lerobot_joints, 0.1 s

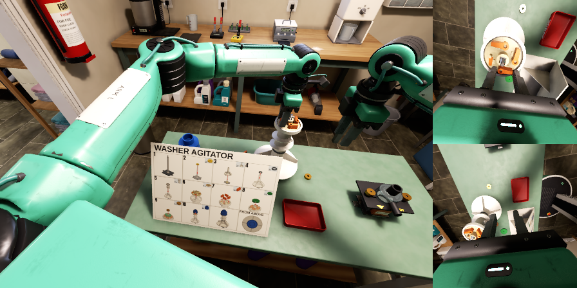R joints 90 34 -78 96 -89 102 137, 603 -147 342, 0 0 -100, -96 -27 0, 37. L joints 97 11 -99 67 99 -86 -19, 696 17 276, 0 0 -100, -96 -27 0, 38. Torso joints 650. Base. Camera 130 31 701, 63 27 -73, 39 -92 0
{"right_j1.pos": 90.3, "right_j2.pos": 34.0, "right_j3.pos": -78.2, "right_j4.pos": 96.3, "right_j5.pos": -88.6, "right_j6.pos": 102.0, "right_j7.pos": 136.8, "right_grip.pos": 34, "left_j1.pos": 96.8, "left_j2.pos": 11.3, "left_j3.pos": -99.2, "left_j4.pos": 67.3, "left_j5.pos": 99.2, "left_j6.pos": -85.5, "left_j7.pos": -19.5, "left_grip.pos": 34, "t1.pos": 650.1, "forward.pos": 0.0, "left.pos": 0.0, "turn_left.pos": 0.0}

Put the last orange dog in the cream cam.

{"right_j1.pos": 90.3, "right_j2.pos": 34.1, "right_j3.pos": -78.2, "right_j4.pos": 96.4, "right_j5.pos": -88.6, "right_j6.pos": 102.0, "right_j7.pos": 136.8, "right_grip.pos": 34, "left_j1.pos": 97.7, "left_j2.pos": 11.3, "left_j3.pos": -98.5, "left_j4.pos": 67.2, "left_j5.pos": 99.6, "left_j6.pos": -86.7, "left_j7.pos": -19.5, "left_grip.pos": 34, "t1.pos": 650.2, "forward.pos": 0.0, "left.pos": -0.1, "turn_left.pos": 0.0}
